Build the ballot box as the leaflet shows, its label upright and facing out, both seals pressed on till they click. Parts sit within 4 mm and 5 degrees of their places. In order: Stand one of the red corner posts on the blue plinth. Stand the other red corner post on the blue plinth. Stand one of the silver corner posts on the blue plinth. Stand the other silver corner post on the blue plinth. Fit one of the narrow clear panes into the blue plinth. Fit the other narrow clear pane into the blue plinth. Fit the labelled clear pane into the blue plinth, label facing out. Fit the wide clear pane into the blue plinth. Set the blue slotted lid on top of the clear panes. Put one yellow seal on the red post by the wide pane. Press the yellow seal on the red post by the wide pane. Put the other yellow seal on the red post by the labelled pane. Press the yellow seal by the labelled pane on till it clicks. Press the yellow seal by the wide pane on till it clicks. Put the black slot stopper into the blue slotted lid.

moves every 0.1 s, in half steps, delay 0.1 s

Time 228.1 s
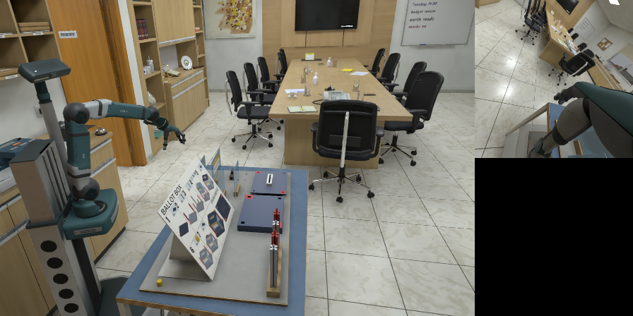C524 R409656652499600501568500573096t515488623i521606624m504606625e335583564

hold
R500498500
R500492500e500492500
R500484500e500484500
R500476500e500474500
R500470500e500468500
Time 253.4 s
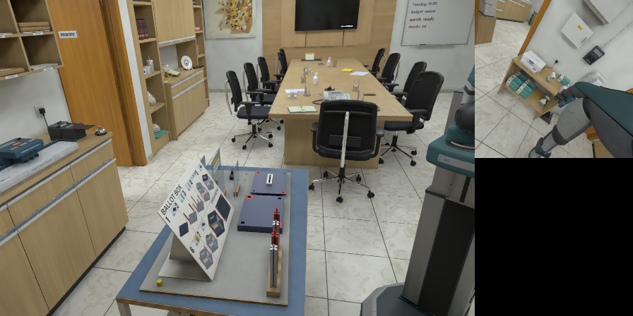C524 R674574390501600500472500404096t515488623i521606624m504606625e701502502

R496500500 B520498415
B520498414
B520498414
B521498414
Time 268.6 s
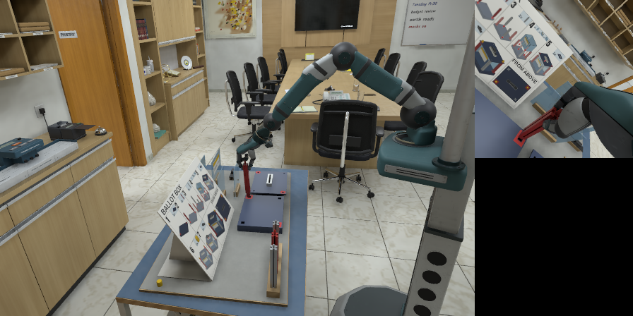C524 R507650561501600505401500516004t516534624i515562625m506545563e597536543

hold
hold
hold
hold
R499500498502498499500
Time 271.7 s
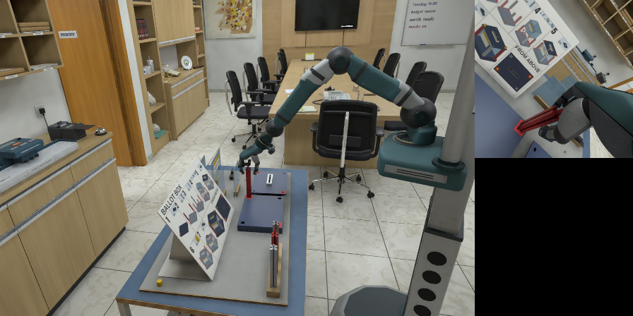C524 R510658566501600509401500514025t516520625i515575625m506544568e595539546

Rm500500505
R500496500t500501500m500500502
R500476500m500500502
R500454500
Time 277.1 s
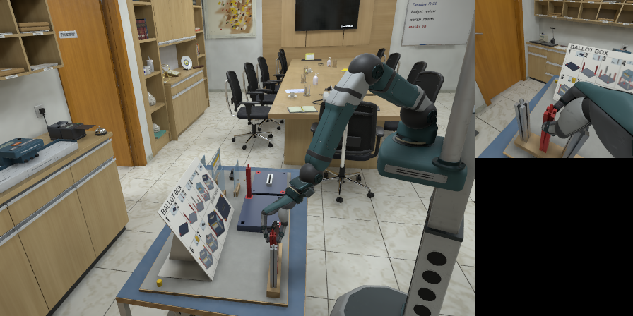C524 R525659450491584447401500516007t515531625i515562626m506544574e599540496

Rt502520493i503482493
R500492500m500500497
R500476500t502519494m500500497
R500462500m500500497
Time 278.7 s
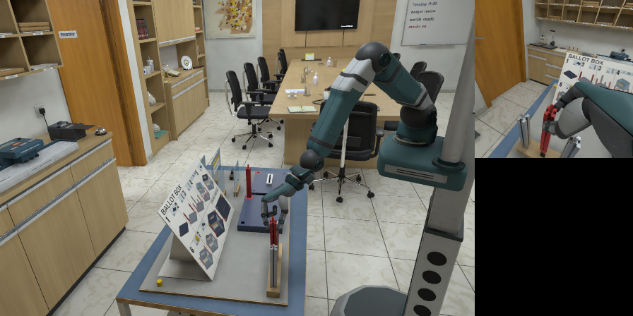C524 R525647450491584447401500516006t515532624i515561625m507545563e604533498

R452490535511500500500t501509497i501491497
R445490555513500501500t501507498i501492498
R460492577515502500500t501506498i501493498m500500501
R484496593516502498500
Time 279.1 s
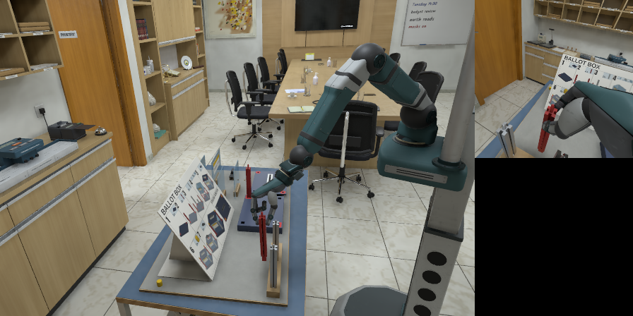C524 R515645457491588453401499516006t515532624i515562626m507545563e601534502

R512498599516500498500i501494498m500499502
R534500598514500498500t501506499m500499502
R546504596514500498500t501505499i500495499m500499503
R549504592516500496500
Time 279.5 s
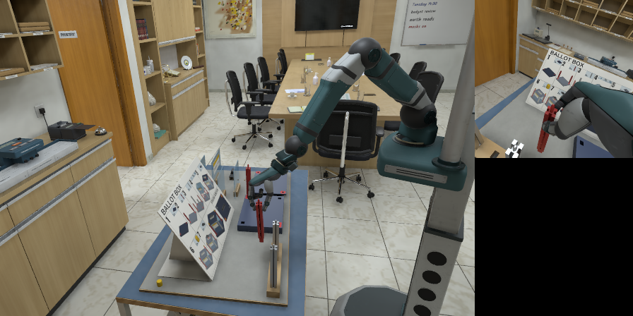C524 R517645477492593464401498517006t515531624i516562625m507544564e603529510

R549504588515500494500
R547502582514500497500m500500501
R540502572512500497500
R531502561511500495500m500500501
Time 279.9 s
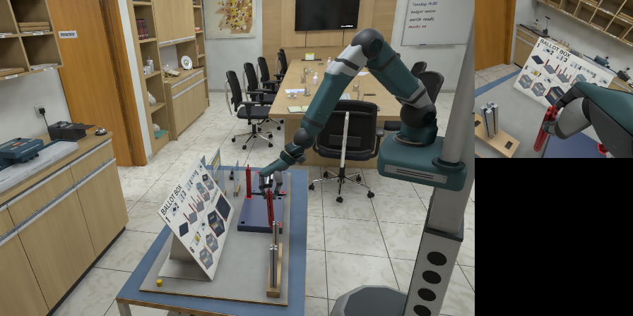C524 R527646496494596473401499517006t515531625i515562626m507544566e607523517

R523502545
R517500530506500498500
R509498516
hold
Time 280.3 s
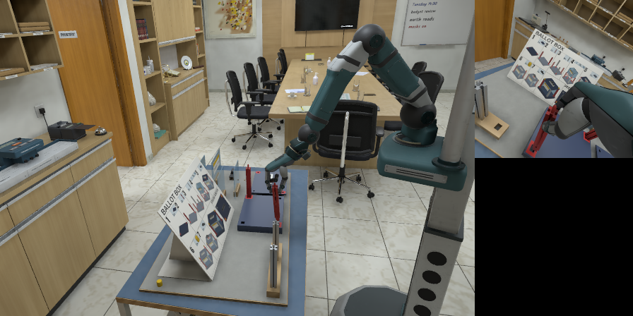C524 R533647506496598478401500516006t515531625i515562626m507544567e609521521

R499500503
hold
hold
hold
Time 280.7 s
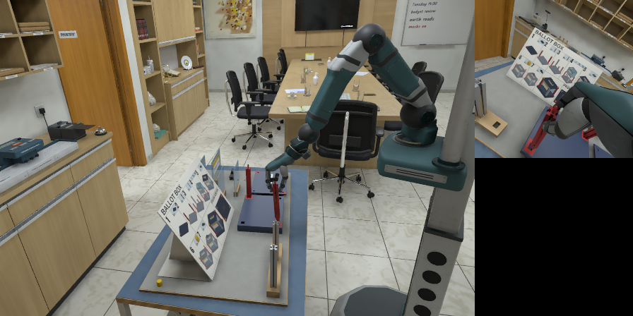C524 R533647507496598479401500516006t516531625i515562626m507544567e609521522

R500506500t501512497i502488496m500500501
R500512500t502523492i504478491
R500512500t503532486i506469485m500501499
R501510502m500500497
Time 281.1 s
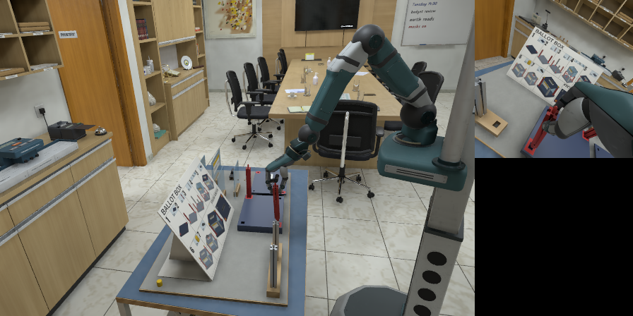C524 R533648507496598479401500516005t516532624i515561625m507543568e608522521

R503508501i506469485
Rm500500497
R500500500t504531486
hold
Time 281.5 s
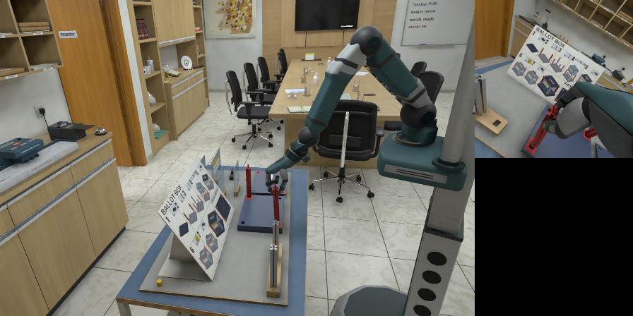C524 R533650507496598479401500516004t515533624i516561625m507544565e607523521

hold
R500502500m500501499
R500508500498502501500
hold
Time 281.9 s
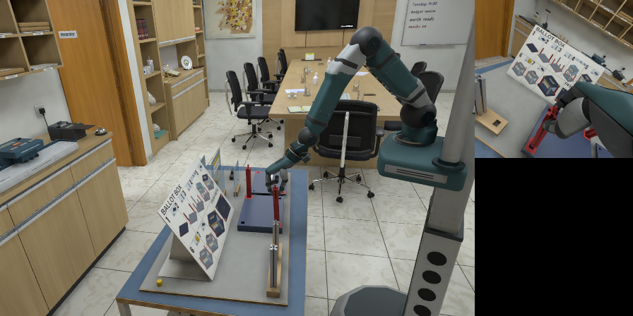C524 R533651507496598479401500517004t515533624i516561625m507545563e607523521

hold
hold
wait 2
R503498501
hold
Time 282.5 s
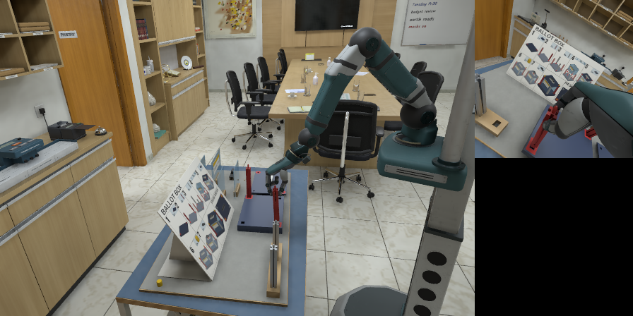C524 R533651507496598478402500517005t515533624i516561625m507545563e606524521

R503498501
hold
R500504500
R500508500
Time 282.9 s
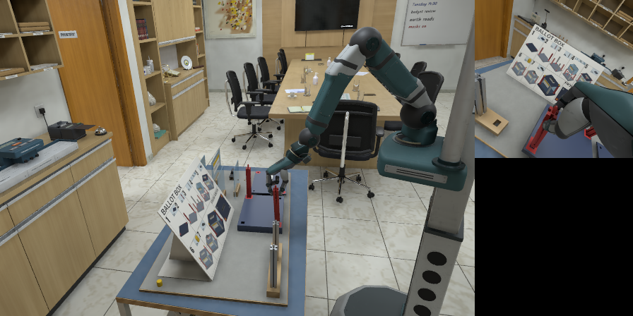C524 R533651507496598478402500517005t515533624i516561625m507545563e606523521

R500508500
R501508502
hold
hold
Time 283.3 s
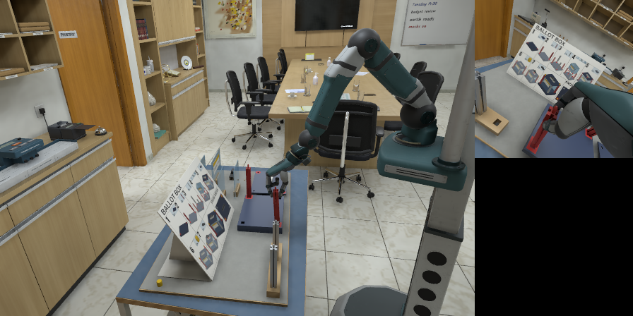C524 R533653507496598478402500517005t515533624i516561625m507545563e605524521

hold
R506502510502500499500
R510504520
R509508522504500498500
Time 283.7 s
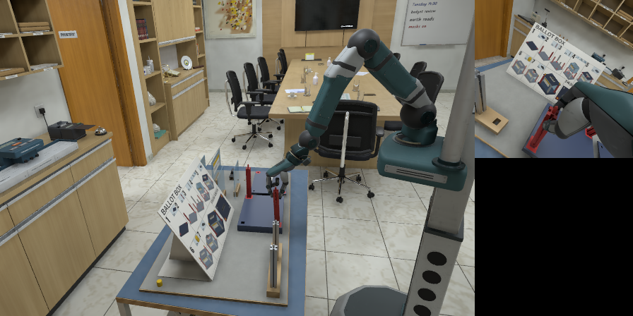C524 R534653508496598479402500517005t515533624i516561625m507545563e605524522

R508512518
R505518511
R502520506
R502512504
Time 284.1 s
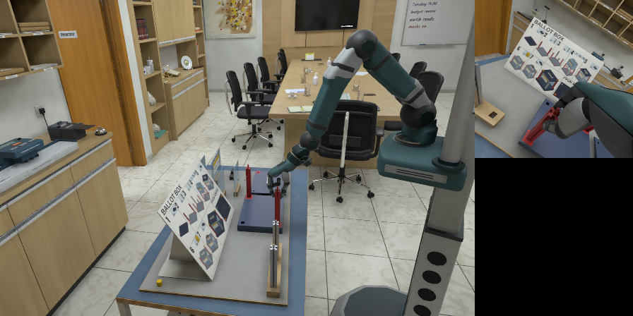C524 R535656511497598480402500518005t515533624i516561625m507545563e604526523

hold
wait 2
Rt502516495i503484494
Rt499500500i500499500
Rt500498500i500502500
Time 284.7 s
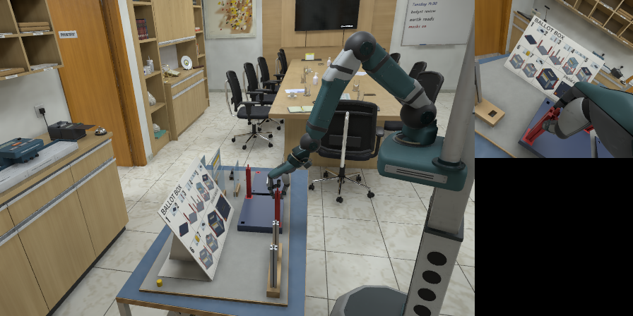C524 R535657511496598481402500518006t516532624i516561625m507545563e603526523

Rt500496500i499504500
R500502500500500500500t500490499i500510499m500500502
Rt500487499i500514499m500497504
R500500500t500491500i500509500m500498507
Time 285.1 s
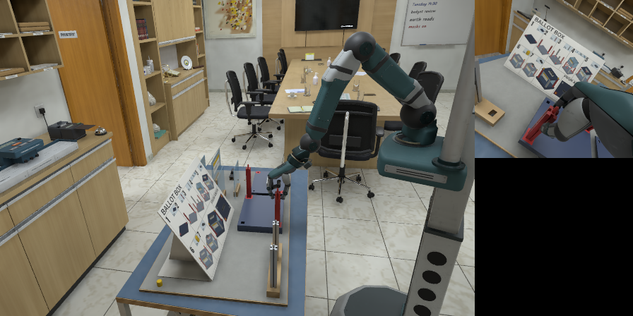C524 R535658511496598481402500518016t516525624i516568625m507545564e603527523

Rt499497500i499503500m499499507
R500488500m499500506
R500468500t500501500i500499500m500501504
R501446502m500501503
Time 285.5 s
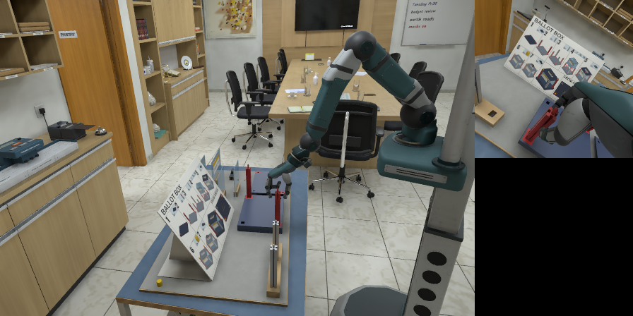C524 R535656511496598481402500518024t515519624i515574625m506543572e603526523

R501426502
R496432480496500502500
R490460444490500502500
R483486416486498502500
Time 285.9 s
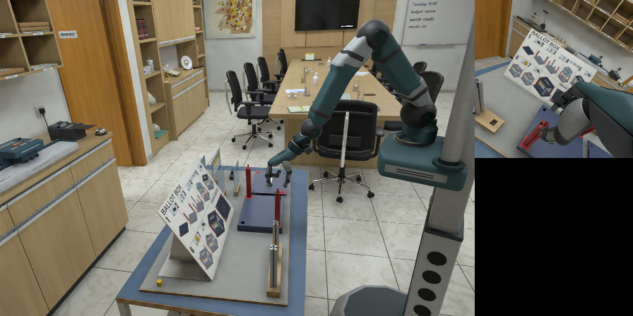C524 R535643508495598479402499518024t515520624i515574625m506544574e612518523

R482498404486498502500
R485500400484498502500
R488500401482498503500
R486502404484500504500
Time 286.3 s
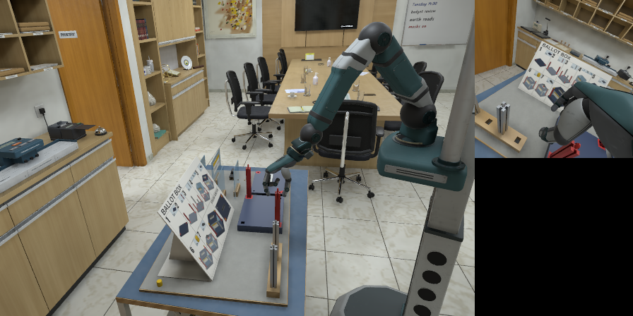C524 R531642488494595468401500517024t515520624i515574625m506544574e611520516

R489506411486498502500
R492512432488500503500
R497522460492500501500
R499520483
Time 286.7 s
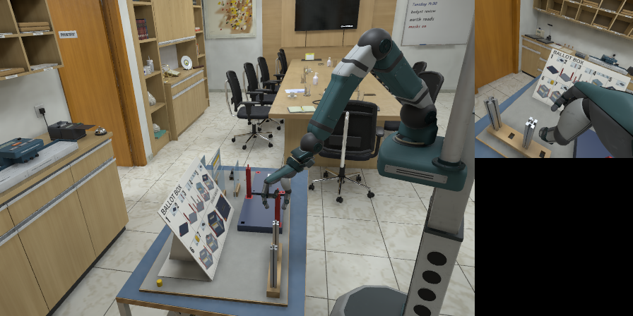C524 R529644472493591459401500516024t515520624i515574625m506544574e609524509

R500510494
hold
hold
hold
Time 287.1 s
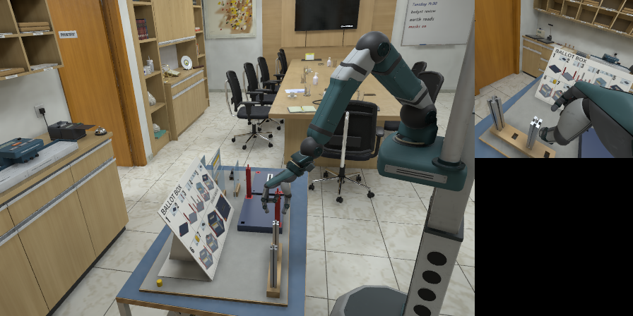C524 R529646470493591459401500516024t515520624i515574625m506544574e607526507

hold
R500516494498500501500
R498534486
R496546480496500502500
R493546479496500502500
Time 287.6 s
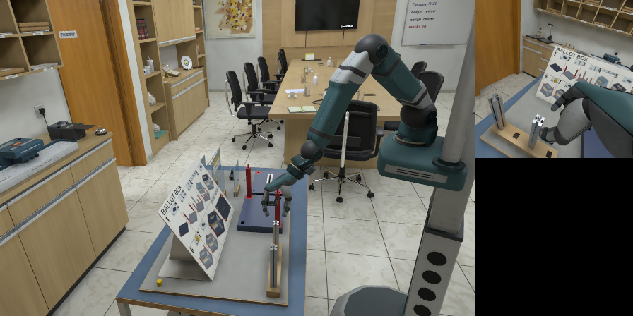C524 R529649469493590458401500516024t515520624i515574625m506544574e605529506

R495540483496500502500
R497530488
R500516494
hold
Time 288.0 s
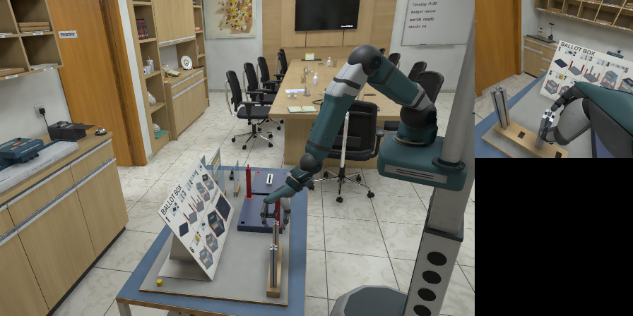C524 R527658465493589456401500516024t515520624i515574625m506544574e600535502

hold
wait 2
Rt500504500i500496500
hold
Rt500504500i500496500
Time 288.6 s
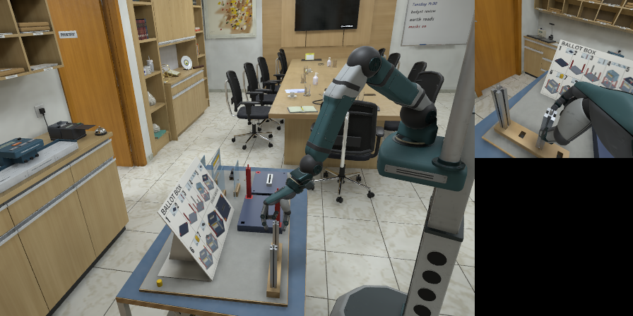C524 R527659465493589456401500516023t515520624i515573625m506544574e600536502

Rt500504500i500496500
hold
Rt500503500i500496500
Rt500503500i500496500
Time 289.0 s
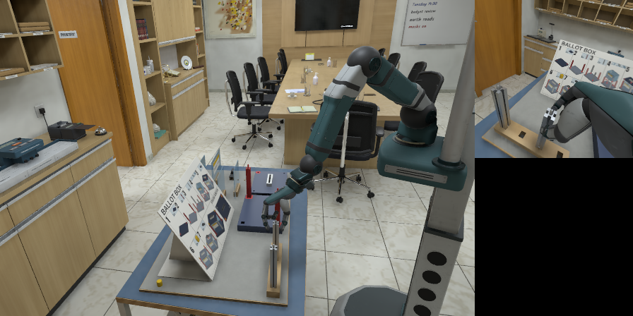C524 R527659465493589456401500516016t515525624i516569625m506544574e600536502

Rt500503500
Rt500504500i500496500
Rt500504500i500496500
Rt500504500i500496500
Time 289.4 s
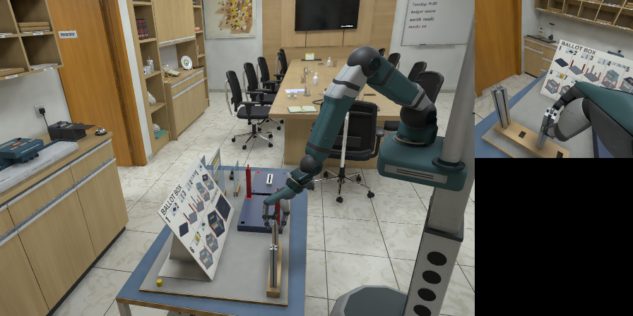C524 R528659465493589456401500516010t516529624i516565625m506544574e600536502

Rt500501500i500496500
Rt500505498i500495498m500500499
Rt501512496i502488496m500500497
Rt501518494i502484494
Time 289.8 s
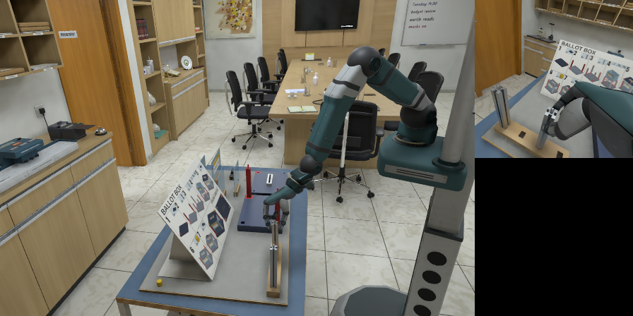C524 R528659465493589456401500516007t516530624i516561625m506544574e600536502

Rm500500497
R500490500m500500497
R500476500t502517495i503484494m500500497
R500464500m500500497
